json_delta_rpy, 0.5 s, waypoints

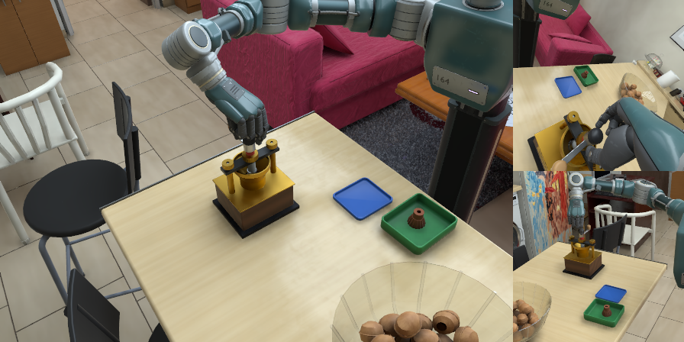R 567 -184 210, -1 0 -100, -37 93 0, 19, tips 15 23 124, 15 71 125, 6 43 74, -10 40 66, -22 39 59. Camera 1013 424 796, -45 -59 -67, -76 65 -7

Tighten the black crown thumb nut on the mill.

{"arm": {"position": {"x": 0.0, "y": 1.6, "z": 0.3}, "rotation": {"roll": 0.2, "pitch": -0.4, "yaw": -0.6}, "grip": 0.10, "thumb": {"thumb_x": 1.1, "thumb_y": 9.9, "thumb_z": -1.9}, "index": {"index_x": 1.0, "index_y": -7.1, "index_z": -1.2}, "middle": {"middle_x": 0.0, "middle_y": 0.0, "middle_z": -1.0}, "ring": {"ring_x": 0.0, "ring_y": 0.0, "ring_z": -1.0}, "little": {"little_x": 1.0, "little_y": 0.0, "little_z": -1.0}}}
